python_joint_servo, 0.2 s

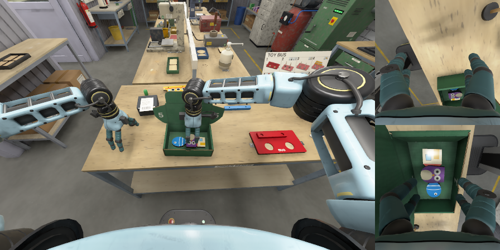R joints 100 18 -108 93 -82 74 73, 456 -21 976, 0 0 -100, -100 2 0, 75, tips 19 -45 131, 19 46 131, -19 46 131, -19 -46 131. L joints 96 66 -101 115 -91 84 35, 433 268 991, 0 0 -100, 97 -23 0, 112, tips 19 66 131, 19 -66 131, -19 -66 131, -19 66 131. Torso joints 750. Base. Head 0 52. Camera 130 1 1444, 62 0 -79, 0 -100 0
right.servo_j([1.737, 0.312, -1.885, 1.621, -1.423, 1.300, 1.280])
right.gripper.move(0.075)
right.move_thumb(0.019, -0.045, 0.131)
right.move_index(0.019, 0.046, 0.131)
right.move_middle(-0.019, 0.046, 0.131)
right.move_ring(-0.019, -0.046, 0.131)
left.servo_j([1.668, 1.148, -1.765, 1.999, -1.582, 1.457, 0.615])
left.gripper.move(0.112)
left.move_thumb(0.019, 0.066, 0.131)
left.move_index(0.019, -0.066, 0.131)
left.move_middle(-0.019, -0.066, 0.131)
left.move_ring(-0.019, 0.066, 0.131)
torso.move(0.750)
base.move(0.000, 0.000, 0.000)
head.move(-0.002, 0.902)

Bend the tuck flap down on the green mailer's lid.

right.servo_j([1.738, 0.311, -1.886, 1.619, -1.419, 1.300, 1.279])
right.move_thumb(0.019, -0.046, 0.131)
right.move_index(0.019, 0.045, 0.131)
right.move_middle(-0.019, 0.045, 0.131)
left.servo_j([1.669, 1.148, -1.764, 1.999, -1.581, 1.459, 0.615])
head.move(-0.003, 0.902)
